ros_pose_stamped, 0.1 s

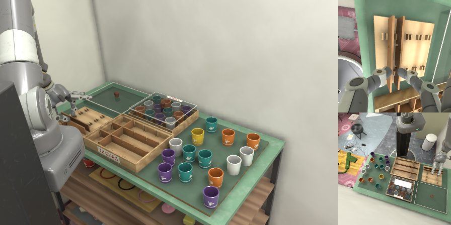R 546 208 97, 31 -15 -94, 84 -41 34, 11, tips 0 -18 176, 30 123 158, 0 16 178, -30 123 158. Base. Camera -530 -535 835, 83 21 -52, 22 -98 -5
pose: {position: {x: 0.5464, y: 0.2078, z: 0.0967}, orientation: {x: 0.835, y: 0.522, z: 0.092, w: 0.149}}
gripper: {position: 0.0114}
thumb: {thumb_x: 0.0000, thumb_y: -0.0183, thumb_z: 0.1761}
index: {index_x: 0.0303, index_y: 0.1233, index_z: 0.1583}
middle: {middle_x: 0.0000, middle_y: 0.0163, middle_z: 0.1780}
ring: {ring_x: -0.0303, ring_y: 0.1233, ring_z: 0.1583}
base: {forward: 0.0000, left: 0.0000, turn_left: 0.000}

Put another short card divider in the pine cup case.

pose: {position: {x: 0.5465, y: 0.2080, z: 0.0921}, orientation: {x: 0.834, y: 0.523, z: 0.092, w: 0.149}}
gripper: {position: 0.0112}
thumb: {thumb_x: 0.0000, thumb_y: -0.0183, thumb_z: 0.1762}
index: {index_x: 0.0303, index_y: 0.1252, index_z: 0.1562}
middle: {middle_x: 0.0000, middle_y: 0.0163, middle_z: 0.1779}
ring: {ring_x: -0.0303, ring_y: 0.1252, ring_z: 0.1562}
